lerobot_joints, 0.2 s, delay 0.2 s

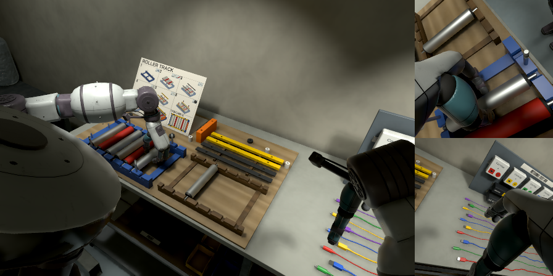R joints 105 59 -45 126 -111 102 -126, 635 -256 320, 0 0 -100, 100 0 0, 119, tips 21 -14 152, 30 130 154, 6 130 155. L joints 94 78 -66 108 94 -81 -49, 597 468 62, -7 39 -92, -21 89 40, 31, tips 22 -31 153, 30 -83 155, 6 -83 155. Torso joints 413. Base. Camera 128 -288 795, 59 55 -59, 72 -70 6
{"right_j1.pos": 104.6, "right_j2.pos": 59.5, "right_j3.pos": -45.1, "right_j4.pos": 125.7, "right_j5.pos": -110.7, "right_j6.pos": 101.6, "right_j7.pos": -125.8, "right_grip.pos": 100, "right_thumb_x.pos": 21.3, "right_thumb_y.pos": -13.6, "right_thumb_z.pos": 151.9, "right_index_x.pos": 29.9, "right_index_y.pos": 129.6, "right_index_z.pos": 153.6, "right_middle_x.pos": 5.8, "right_middle_y.pos": 130.2, "right_middle_z.pos": 154.5, "left_j1.pos": 93.9, "left_j2.pos": 77.5, "left_j3.pos": -66.1, "left_j4.pos": 107.5, "left_j5.pos": 94.3, "left_j6.pos": -81.1, "left_j7.pos": -49.1, "left_grip.pos": 26, "left_thumb_x.pos": 21.6, "left_thumb_y.pos": -30.9, "left_thumb_z.pos": 153.3, "left_index_x.pos": 29.8, "left_index_y.pos": -82.7, "left_index_z.pos": 154.8, "left_middle_x.pos": 5.6, "left_middle_y.pos": -82.7, "left_middle_z.pos": 155.4, "t1.pos": 412.9, "forward.pos": 0.0, "left.pos": 0.0, "turn_left.pos": 0.0}

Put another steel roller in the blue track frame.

{"right_j1.pos": 104.5, "right_j2.pos": 59.5, "right_j3.pos": -45.0, "right_j4.pos": 125.7, "right_j5.pos": -110.7, "right_j6.pos": 101.5, "right_j7.pos": -125.8, "right_grip.pos": 100, "right_thumb_x.pos": 21.2, "right_thumb_y.pos": -13.5, "right_thumb_z.pos": 151.9, "right_index_x.pos": 30.0, "right_index_y.pos": 129.5, "right_index_z.pos": 153.6, "right_middle_x.pos": 5.7, "right_middle_y.pos": 130.2, "right_middle_z.pos": 154.5, "left_j1.pos": 95.9, "left_j2.pos": 77.1, "left_j3.pos": -64.1, "left_j4.pos": 108.0, "left_j5.pos": 95.6, "left_j6.pos": -84.8, "left_j7.pos": -47.8, "left_grip.pos": 36, "left_thumb_x.pos": 21.6, "left_thumb_y.pos": -24.8, "left_thumb_z.pos": 153.1, "left_index_x.pos": 29.9, "left_index_y.pos": -88.0, "left_index_z.pos": 154.8, "left_middle_x.pos": 5.5, "left_middle_y.pos": -89.9, "left_middle_z.pos": 154.4, "t1.pos": 412.9, "forward.pos": 0.0, "left.pos": 0.1, "turn_left.pos": 0.0}
